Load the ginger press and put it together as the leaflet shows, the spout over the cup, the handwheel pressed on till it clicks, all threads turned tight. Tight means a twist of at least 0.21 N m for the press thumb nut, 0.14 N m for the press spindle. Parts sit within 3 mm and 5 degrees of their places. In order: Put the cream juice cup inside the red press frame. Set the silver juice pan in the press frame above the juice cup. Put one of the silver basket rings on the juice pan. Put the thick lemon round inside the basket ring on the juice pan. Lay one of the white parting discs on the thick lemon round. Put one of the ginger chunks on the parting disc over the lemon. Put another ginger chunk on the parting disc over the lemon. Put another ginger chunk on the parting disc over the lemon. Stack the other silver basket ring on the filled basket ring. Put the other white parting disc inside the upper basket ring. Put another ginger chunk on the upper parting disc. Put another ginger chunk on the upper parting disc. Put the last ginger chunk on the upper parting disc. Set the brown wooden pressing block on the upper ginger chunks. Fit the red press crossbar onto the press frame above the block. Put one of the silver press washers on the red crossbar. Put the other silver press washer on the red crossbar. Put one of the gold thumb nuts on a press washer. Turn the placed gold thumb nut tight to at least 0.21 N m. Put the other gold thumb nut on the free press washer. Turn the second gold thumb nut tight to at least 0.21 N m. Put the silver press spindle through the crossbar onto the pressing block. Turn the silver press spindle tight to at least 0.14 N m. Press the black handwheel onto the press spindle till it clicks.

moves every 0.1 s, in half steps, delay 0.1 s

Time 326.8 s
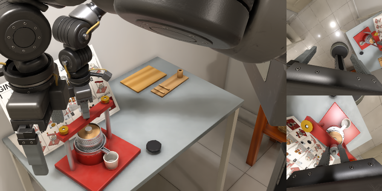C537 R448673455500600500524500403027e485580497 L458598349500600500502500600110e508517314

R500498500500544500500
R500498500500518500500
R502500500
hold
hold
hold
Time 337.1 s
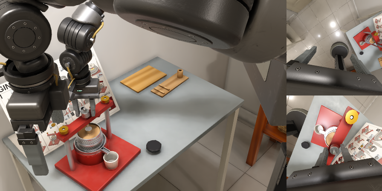C537 R448674456500600500401500489040e484569492 L458598349500600500502500600110e508517314

R500498500500396500500
R500498500500416500500
R500500500500450498500
R500500500500480498500
R500500500500496500500
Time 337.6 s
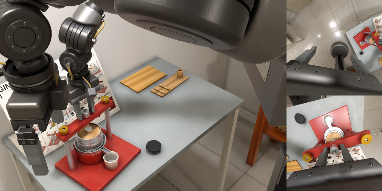C537 R448673456500600500431500427040e484566490 L458598349500600500502500600110e508517314

R500500500500500500478
hold
hold
hold
hold
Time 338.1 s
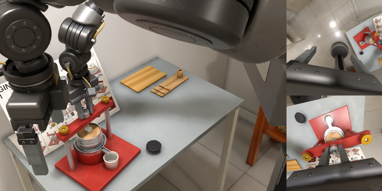C537 R448673456500600500432500427027e484566490 L458598349500600500502500600110e508517314

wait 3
R502500500500544500500
R502500500500588500500
R502500498500614500500
R502500498500616502500
R500500498500616500500
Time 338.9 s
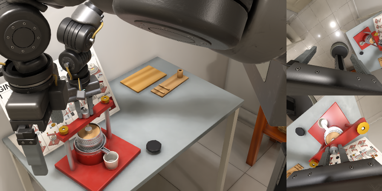C537 R448674456500600500406500466027e484569492 L457598349500600500502500600110e508517314

R500500498500616500500
R500500498500616500500
R500500498500616500500
R500500500500618500500
R500500500500618500500
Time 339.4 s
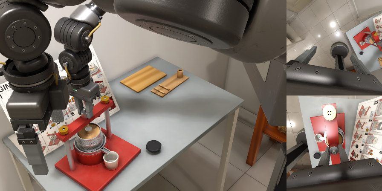C537 R448674456500600500420500559027e485577496 L458598349500600500502500600110e508517314

R500500500502616500500e502516500
R500500500500616500500e500506500
R500500500500616500500e500498500
R500500500500616500500e498498498
R500500500500616500500
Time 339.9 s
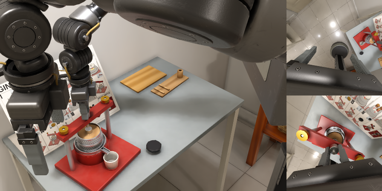C537 R448674455500600500506500600027e485580497 L458598349500600500502500600110e508517314

R500500500500616500500e500502500
R500500500500616500500
R500500502500616500500e496496497
R500500502500618500500e496498497
R500500502500616500500e498496498
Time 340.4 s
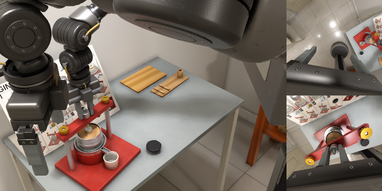C537 R448674455500600500587500550027e485581497 L458598349500600500502500600110e508517314

R500500502500616500500e498500498
R500500502500618500500e498500498
R500500502500618500500e498498498
R502500502500614500500
R502500502500594500500e500498500
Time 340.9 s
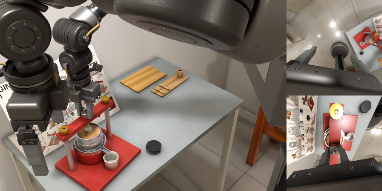C537 R448674455500600500589500455027e485581497 L458598349500600500502500600110e508517314

R502500500500572500500
R502500500500558500500
R502500500500554500500e502506502
R502500500500484500500
hold
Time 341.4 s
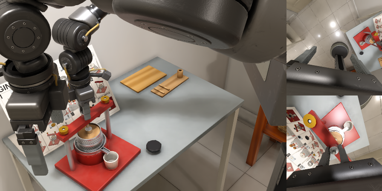C537 R448674455500600500546500411027e485582497 L457599349500600500502500600110e508517314

hold
hold
hold
R502500500500508500500
R502500500500520500500
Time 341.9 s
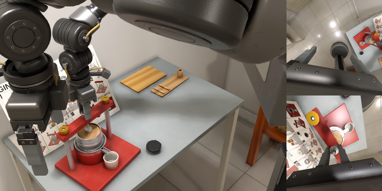C537 R448674455500600500558500419027e485581497 L457598349500600500502500600110e508517314

R502500500500528500500
R502500500500528500500
R502500500500520500500
hold
hold
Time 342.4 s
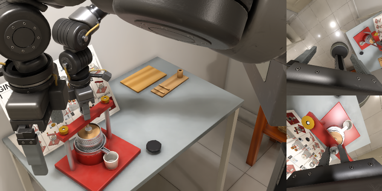C537 R448674455500600500543500410027e485582497 L457598349500600500502500600110e508517314

hold
R502498500500502500515
hold
hold
R500500500
R500490500
